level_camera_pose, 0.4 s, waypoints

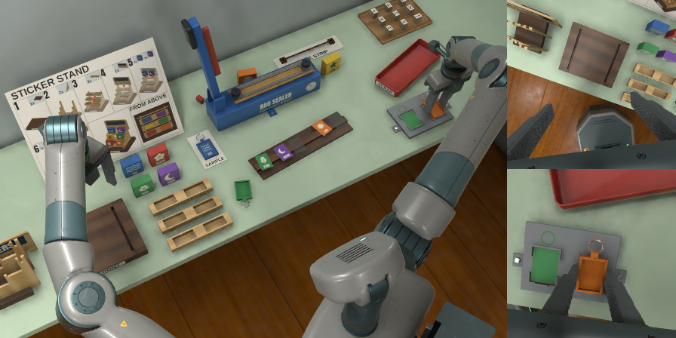R 522 1663 1325, -8 100 5, 88 4 48, 43. L -381 1376 829, 0 100 0, 55 0 83, 128. Base. Camera 1692, -1 83 55, 100 1 0
R631916581492600505588504548043 L405844457500600500555500583128 B500500500

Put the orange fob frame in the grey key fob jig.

R630917581500600500588500547040
